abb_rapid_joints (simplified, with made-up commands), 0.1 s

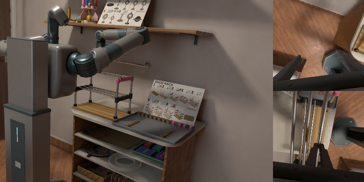R joints 116 20 -95 113 -65 85 3, 472 -15 324, 0 0 -100, -100 5 0, 12. L joints 89 84 -72 123 -80 105 -117, 419 481 261, 0 0 -100, 39 -92 0, 128. Torso joints 666. Base. Camera -956 -1132 602, 85 47 -22, 50 -86 8
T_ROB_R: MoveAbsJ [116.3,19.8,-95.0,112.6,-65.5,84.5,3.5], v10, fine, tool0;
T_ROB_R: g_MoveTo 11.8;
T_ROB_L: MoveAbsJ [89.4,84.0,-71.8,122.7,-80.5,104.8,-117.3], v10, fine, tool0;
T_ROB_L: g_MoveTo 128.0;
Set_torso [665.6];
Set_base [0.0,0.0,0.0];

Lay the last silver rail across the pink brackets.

T_ROB_R: MoveAbsJ [115.1,19.9,-95.8,113.8,-67.1,83.4,4.3], v80, fine, tool0;
T_ROB_R: g_MoveTo 0.0;
T_ROB_L: MoveAbsJ [89.4,84.0,-71.8,122.6,-80.5,104.7,-117.4], v10, fine, tool0;
